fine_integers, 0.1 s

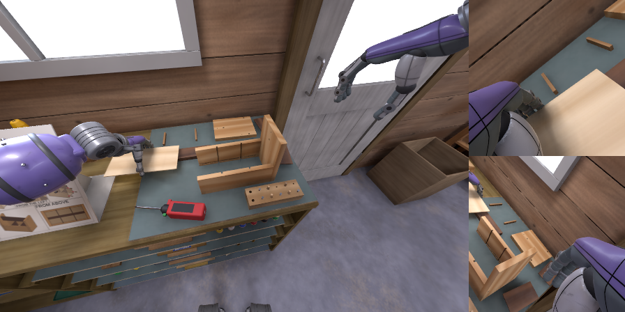R 443 -248 336, 0 0 -100, 82 57 0, 62, tips 15 8 124, 21 85 126, 4 85 125, -12 86 122. L 537 330 49, 0 1 -100, -99 -13 0, 96, tips 15 20 118, 21 -111 121, 4 -108 125, -13 -110 120. Base. Head 0 49. Camera 160 0 501, 66 0 -75, 0 -100 0
44278,-24819,33599,14506,27866,34,6210,1486,818,12443,2109,8514,12574,389,8542,12545,-1199,8613,12203,53693,33000,4901,-23557,20681,90,9600,1534,2043,11850,2115,-11070,12115,360,-10768,12511,-1267,-10964,12039,0,0,0,5,8549

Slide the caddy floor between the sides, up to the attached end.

44279,-24825,33604,14504,27860,29,6269,1499,817,12447,2107,8500,12573,386,8556,12547,-1201,8599,12202,51285,30799,4901,-23677,20606,161,9600,1358,1579,11979,2117,-10688,12255,379,-10049,12608,-1259,-10889,12038,-3,-7,1,-23,8519
